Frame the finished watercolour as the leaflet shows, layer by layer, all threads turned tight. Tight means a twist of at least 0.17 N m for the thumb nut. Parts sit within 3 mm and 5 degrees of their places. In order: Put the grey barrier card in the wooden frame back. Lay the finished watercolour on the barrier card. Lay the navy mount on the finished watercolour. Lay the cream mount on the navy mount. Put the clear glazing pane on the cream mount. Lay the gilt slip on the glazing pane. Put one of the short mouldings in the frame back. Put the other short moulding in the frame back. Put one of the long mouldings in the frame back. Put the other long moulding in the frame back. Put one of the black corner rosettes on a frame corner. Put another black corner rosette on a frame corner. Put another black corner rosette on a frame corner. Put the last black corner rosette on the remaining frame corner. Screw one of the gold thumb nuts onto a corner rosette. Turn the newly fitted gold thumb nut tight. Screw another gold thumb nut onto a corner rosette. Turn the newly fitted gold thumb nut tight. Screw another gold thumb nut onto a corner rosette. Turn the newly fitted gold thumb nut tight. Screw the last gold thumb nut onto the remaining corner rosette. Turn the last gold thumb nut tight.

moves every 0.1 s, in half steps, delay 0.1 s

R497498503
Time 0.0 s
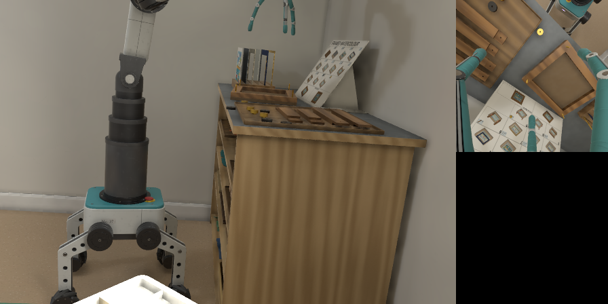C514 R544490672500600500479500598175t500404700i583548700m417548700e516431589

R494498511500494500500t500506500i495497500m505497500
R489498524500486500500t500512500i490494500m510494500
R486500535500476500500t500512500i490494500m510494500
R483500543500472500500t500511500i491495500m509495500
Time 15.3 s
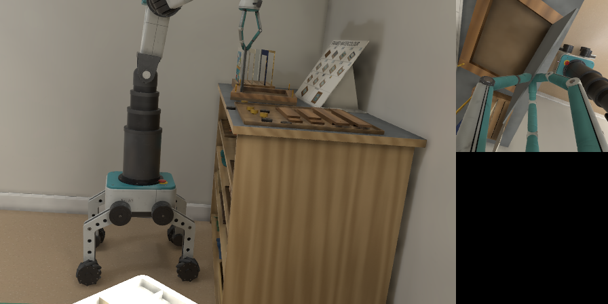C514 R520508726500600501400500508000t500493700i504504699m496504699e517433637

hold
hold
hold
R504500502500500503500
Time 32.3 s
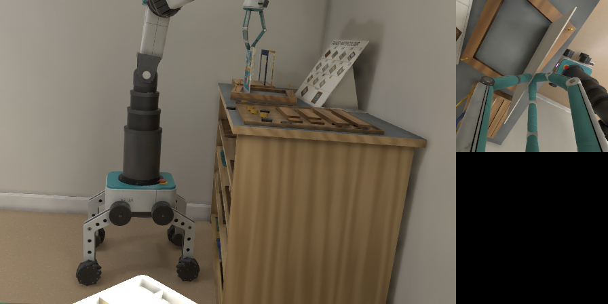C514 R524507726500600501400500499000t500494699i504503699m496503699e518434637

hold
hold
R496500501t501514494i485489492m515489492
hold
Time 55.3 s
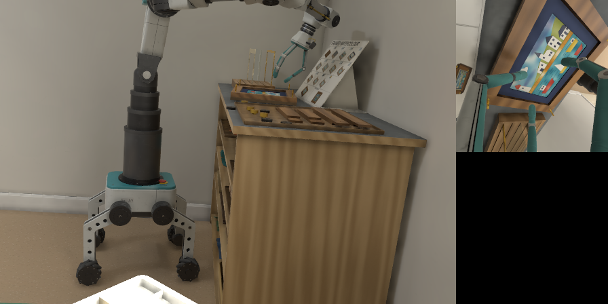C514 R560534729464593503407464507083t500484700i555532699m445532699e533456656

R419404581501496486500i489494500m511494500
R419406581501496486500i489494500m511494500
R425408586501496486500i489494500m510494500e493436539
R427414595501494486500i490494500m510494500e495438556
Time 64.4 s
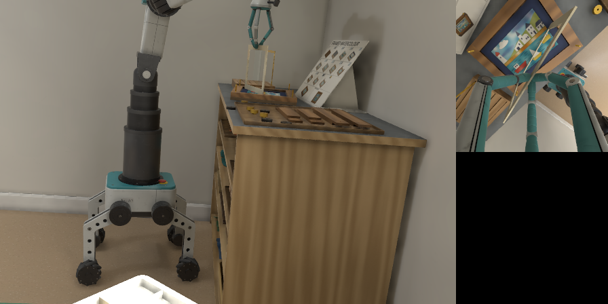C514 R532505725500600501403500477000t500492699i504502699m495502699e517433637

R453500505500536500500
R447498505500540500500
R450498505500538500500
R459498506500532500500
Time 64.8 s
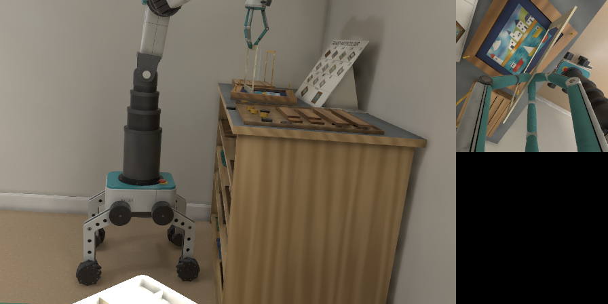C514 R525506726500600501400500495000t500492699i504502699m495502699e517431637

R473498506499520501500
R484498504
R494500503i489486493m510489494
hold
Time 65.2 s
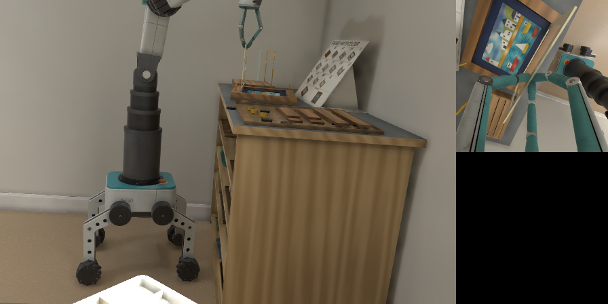C514 R520506727500600501400500509000t500492699i504502699m495502699e516430638

hold
R499500501
R501500501501502501500
R510500502501502507500e499508493
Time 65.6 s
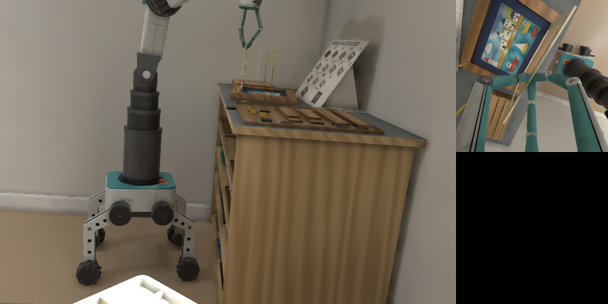C514 R520506727500600501400500509000t500491699i504502699m495502699e516430638

R534502498504500519500e505524490
R562506497502500531500m509489495
R582512494504500540500
R589518493503500544500
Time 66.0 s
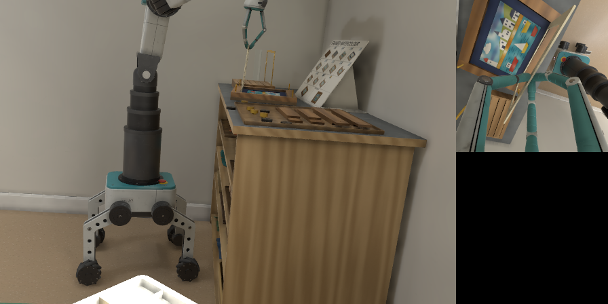C514 R524506726491600502401491510000t500491699i504502699m495502699e517432637

R589526493504500543500
R585532495504498540500
R582540494504500534500
R579546494503500530500
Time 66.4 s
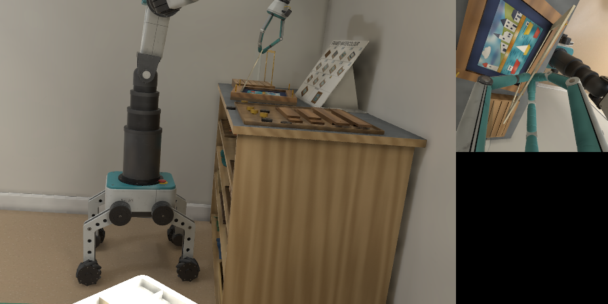C514 R538510725466594504406466509000t500491699i504502699m495502699e523442642

R574552494502500523500
R567558495501500516500e528542545
R552556498500500508500i489486493m513493494e523534539
R540550499i484492493m516492493e517528530
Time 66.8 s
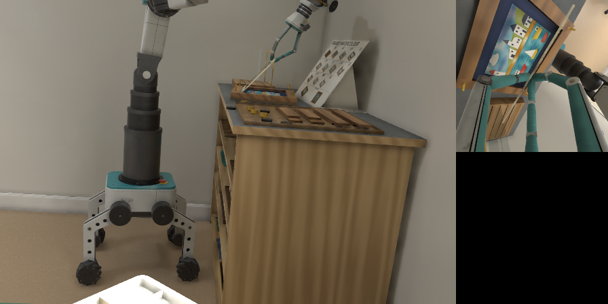C514 R551518724452587506413451508000t500490699i504502699m495502699e529450650

R524538499e512524519
R514526501e507518510
R504514502e504512504
Re503506503
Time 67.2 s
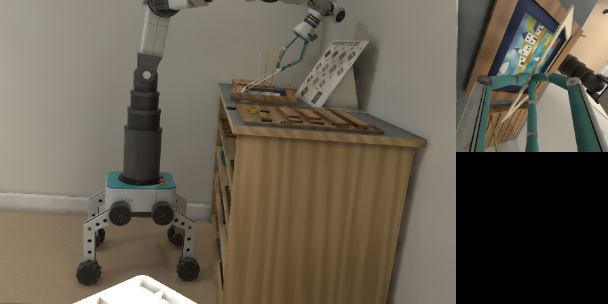C514 R557525723450586506414450509001t500490700i504503699m496503698e531454654

hold
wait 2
R496500504500498500500t500503500i503502499m495502500
Rt500504499
Rt500506499i509505503m491504503
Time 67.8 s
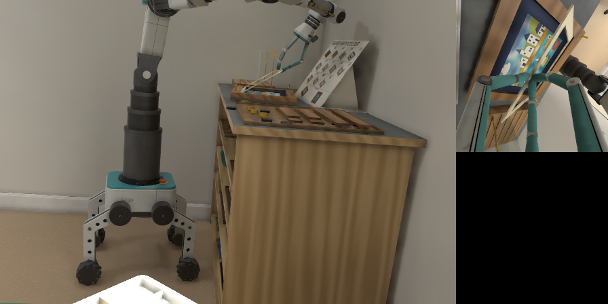C514 R557526723450587506414450509001t500490700i504503698m496503698e532454654

Rt500507498i509504503m491504503
Ri510503503m490503503
Ri510503502m489502502
Rt500501499i511502502m489501502
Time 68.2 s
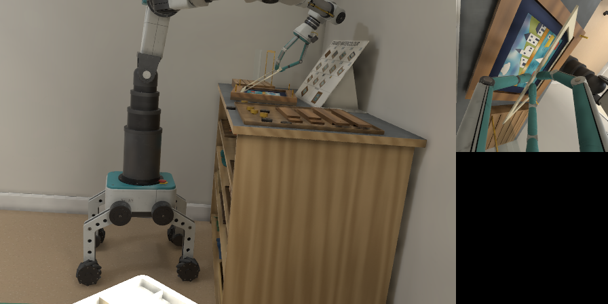C514 R557526723450586505414450508013t500494699i513509701m486509701e532454655

Rt500499499i511502502m489502502
Rt500496500i510503502m490503502
hold
Rt500498501i507508501m493508501
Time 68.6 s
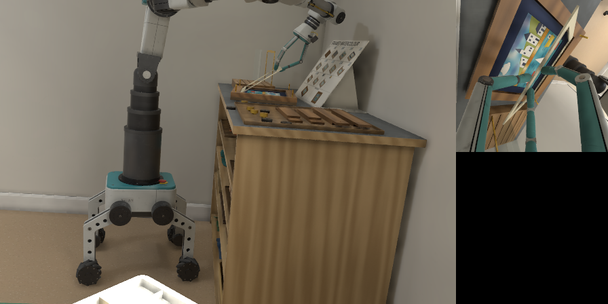C514 R557526723450586505414450508031t500493698i526512703m473512703e532454654

Rt500500501i507508501m493508501
Ri508507501m492508501
Rt500501500i509506501m491506501
R497502500499500496500i509505500m491505500
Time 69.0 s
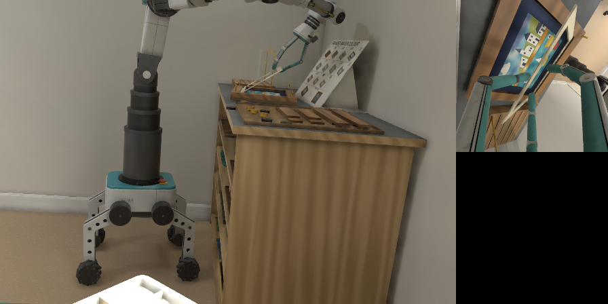C514 R557526723450586505414450508048t500491700i535521705m464521705e532454654

R499510499499500490500i508505500m492505500
R506524497498500486500i507504499m493504499
R513544496498500483500i507504499m493504499
R518558499498500486500i506504499m494504499
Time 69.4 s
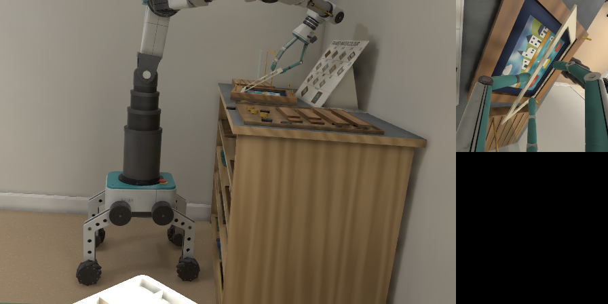C514 R558528723454589505412453508063t500491700i545527705m454527705e531454653

R521566499i506504499m493504499
R520566498i506504499m493504499
R518564499500500497500i506503499m494503499
R514554501i506503498m494503498
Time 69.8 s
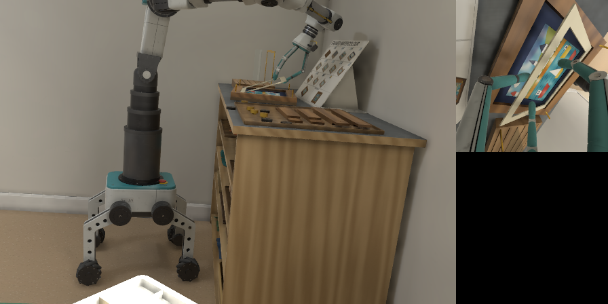C514 R562538722459591504409459509076t500491700i552531703m446532704e532458654

R511534500i506503498m495503498
R508516500i506503498m495503498
R510504499i507504498m494504498
R513500499i506504498m493504498
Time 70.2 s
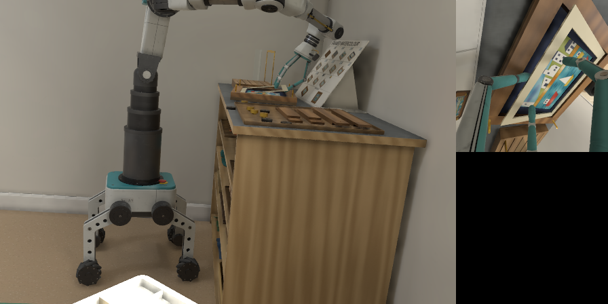C514 R564546722459591504409459509086t500491700i560535701m439535702e533461655

R514498501
R511498500
R507496502
R503492500e503492509
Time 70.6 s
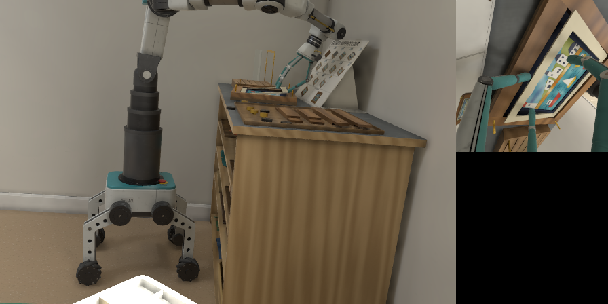C514 R567546722460591504409459509096t500491700i566539699m433539700e533462657

R500486500i501500500e501492504
R500480500
R499480501i502500500
R499482501
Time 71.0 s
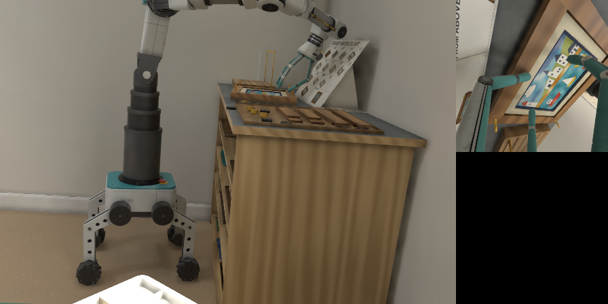C514 R568545722460591504409460508096t500491700i566539699m432539700e534460657

hold
hold
hold
hold
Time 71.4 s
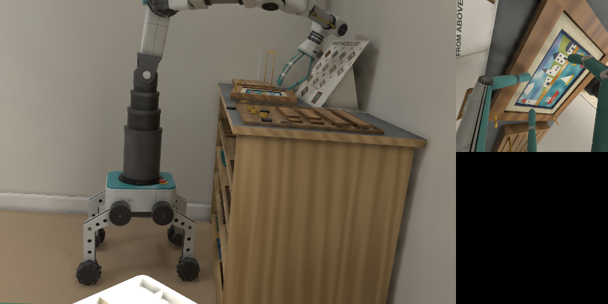C514 R568543722460591504409460509097t500491700i567539700m432539700e533460657

R488484514500500497500t500492500i495497500m504497500
R478468526499498496500i490494500m509495500
R461440550500498492500t500494500i490494500m510494500
R447420566500496489500i490494500m510494500
R439408578501496486500i489494500m510494500
